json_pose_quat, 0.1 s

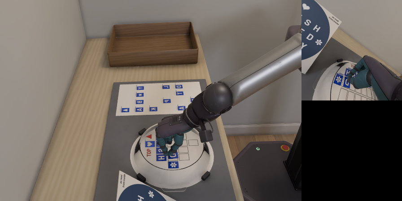R 617 375 85, 7 -1 -100, 99 -12 7, 0, tips 15 39 124, 17 51 126, 7 44 64, -10 42 58, -22 41 52. Base. Camera 636 947 750, 3 -77 -63, -100 0 -4
{"arm": {"position": [0.617, 0.375, 0.085], "rotation": [0.026, 0.747, 0.664, 0.024], "gripper": 0.000, "thumb": [0.015, 0.039, 0.124], "index": [0.017, 0.051, 0.126], "middle": [0.007, 0.044, 0.064], "ring": [-0.010, 0.042, 0.058], "little": [-0.022, 0.041, 0.052]}, "base": [0.000, 0.000, 0.000]}

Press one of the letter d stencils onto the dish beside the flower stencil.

{"arm": {"position": [0.617, 0.374, 0.084], "thumb": [0.016, 0.047, 0.122], "index": [0.018, 0.043, 0.123], "ring": [-0.010, 0.041, 0.058], "little": [-0.021, 0.041, 0.052]}}
